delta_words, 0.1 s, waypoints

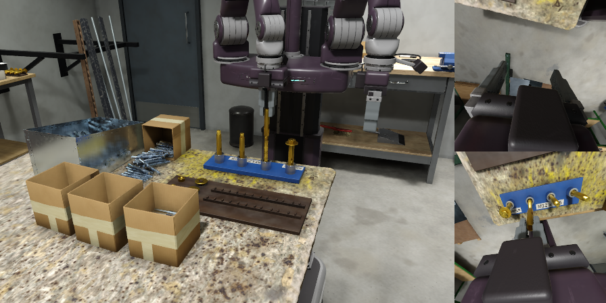R 108 313 1017, -1 100 -1, -93 -1 37, 15. L 347 294 873, 0 100 0, 37 0 93, 94. Base. Camera 509, -1 39 92, 100 2 0

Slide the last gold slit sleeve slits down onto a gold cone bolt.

R down 3 tipright 1 close 15 L away 1 B500500500
